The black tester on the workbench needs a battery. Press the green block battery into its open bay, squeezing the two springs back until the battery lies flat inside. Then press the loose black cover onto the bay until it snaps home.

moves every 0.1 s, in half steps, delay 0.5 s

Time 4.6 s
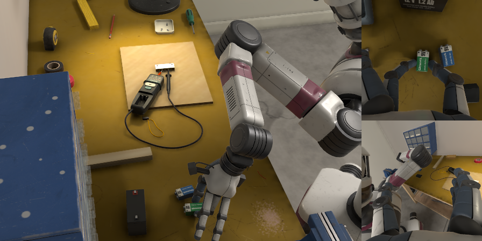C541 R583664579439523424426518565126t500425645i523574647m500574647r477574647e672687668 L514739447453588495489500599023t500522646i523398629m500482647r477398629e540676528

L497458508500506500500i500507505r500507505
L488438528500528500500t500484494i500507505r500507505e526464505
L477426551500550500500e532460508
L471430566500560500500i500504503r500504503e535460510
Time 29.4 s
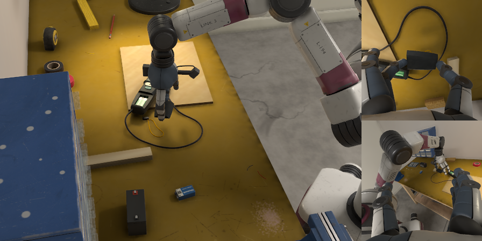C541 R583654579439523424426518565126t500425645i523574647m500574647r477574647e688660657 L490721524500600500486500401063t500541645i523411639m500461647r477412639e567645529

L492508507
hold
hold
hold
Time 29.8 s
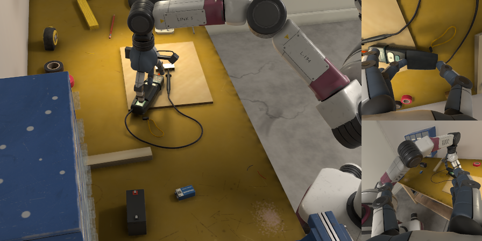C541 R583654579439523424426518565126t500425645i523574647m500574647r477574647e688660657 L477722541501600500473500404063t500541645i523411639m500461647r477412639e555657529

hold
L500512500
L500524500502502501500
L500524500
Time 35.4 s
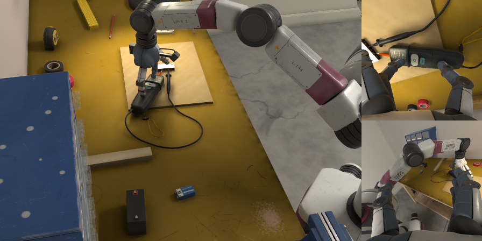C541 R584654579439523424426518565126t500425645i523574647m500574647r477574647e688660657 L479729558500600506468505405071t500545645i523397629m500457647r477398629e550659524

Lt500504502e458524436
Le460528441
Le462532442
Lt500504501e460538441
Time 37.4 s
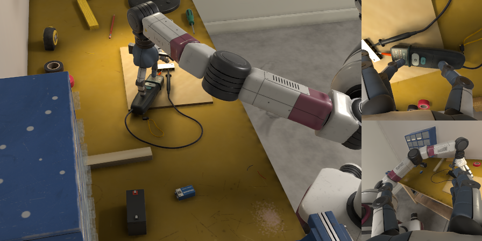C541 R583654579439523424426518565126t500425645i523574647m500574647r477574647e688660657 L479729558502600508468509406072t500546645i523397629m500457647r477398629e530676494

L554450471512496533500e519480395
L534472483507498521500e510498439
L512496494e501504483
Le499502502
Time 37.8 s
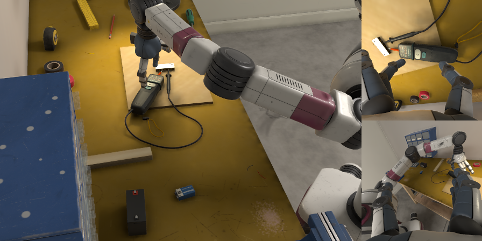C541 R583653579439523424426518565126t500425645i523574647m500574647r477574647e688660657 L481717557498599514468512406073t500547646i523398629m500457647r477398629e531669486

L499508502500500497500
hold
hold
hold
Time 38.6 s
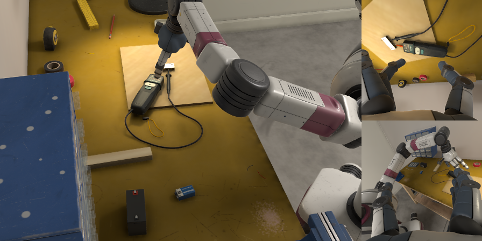C541 R583653579439523424426518565126t500425645i523574647m500574647r477574647e688660657 L491706551476595521468513406072t500546645i523397629m500457647r477398629e535663466

hold
hold
hold
hold
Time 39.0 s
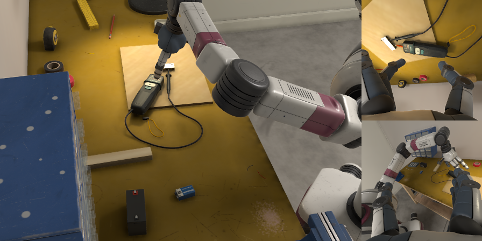C541 R583654579439523424426518565126t500425645i523574647m500574647r477574647e688660657 L491707551476595521468513406072t500546645i523397629m500457647r477398629e535663466

hold
hold
hold
hold
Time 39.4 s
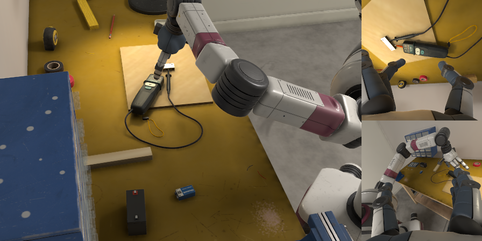C541 R583654579439523424426518565126t500425645i523574647m500574647r477574647e688660657 L491708551476595521468513406072t500546645i523397629m500457647r477398629e535664466

hold
hold
hold
hold
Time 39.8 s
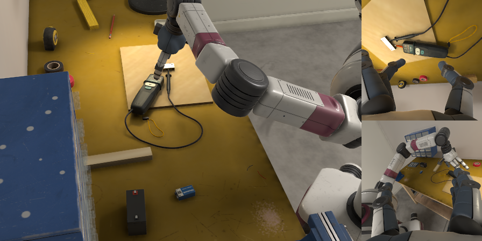C541 R583654579439523424426518565126t500425645i523574647m500574647r477574647e688660657 L491708551476595521468513406072t500546645i523397629m500457647r477398629e535664466

hold
hold
hold
hold
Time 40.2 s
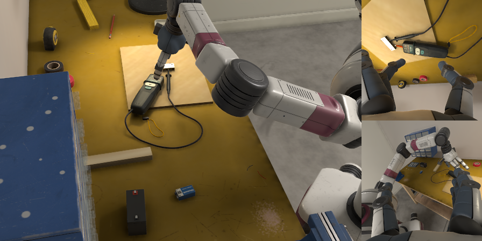C541 R583654579439523424426518565126t500425645i523574647m500574647r477574647e688660657 L491708551476595521468513406072t500546645i523397629m500457647r477398629e535664466

done
